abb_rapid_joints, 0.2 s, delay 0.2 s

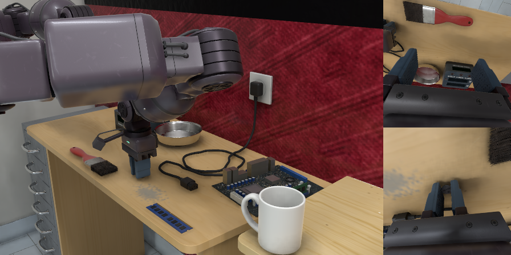R joints 120 50 -103 114 79 -64 98, 606 -50 17, 1 -1 -100, 9 100 -1, 16. L joints 108 73 -60 133 -84 94 -94, 565 149 217, 0 0 -100, 0 100 0, 94. Torso joints 85. Camera 104 -913 488, 58 74 -34, 78 -62 -2
T_ROB_R: MoveAbsJ [120.1,49.9,-102.9,113.7,79.2,-64.3,97.9], vmax, fine, tool0;
T_ROB_R: g_MoveTo 16.2;
T_ROB_L: MoveAbsJ [108.2,72.7,-59.7,132.7,-84.2,94.5,-94.2], vmax, fine, tool0;
T_ROB_L: g_MoveTo 94.0;
Set_torso [84.6];

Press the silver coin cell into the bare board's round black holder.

T_ROB_R: MoveAbsJ [123.7,55.6,-100.1,114.4,85.5,-67.2,91.3], vmax, fine, tool0;
T_ROB_L: MoveAbsJ [108.2,72.6,-59.7,132.7,-84.3,94.4,-94.2], vmax, fine, tool0;
